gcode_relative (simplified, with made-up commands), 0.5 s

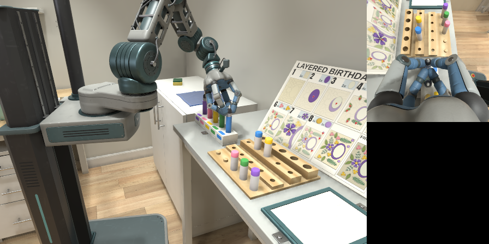R 488 -31 112, 15 -64 -75, -81 35 -47, 11, tips 0 -20 156, 21 0 156, 0 10 152, -10 0 152. Base. Camera 255 -813 406, 9 92 -38, 99 -11 -3

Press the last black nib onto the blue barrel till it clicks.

G91 G1 X0.0 Y0.0 Z0.0 A0.0 B0.0 C0.0 S40.5
M100 (thumb) 0.0 -11.4 1.4
M100 (index) 10.3 0.0 1.6
M100 (middle) 0.0 18.3 5.0
M100 (ring) -18.3 0.0 5.0
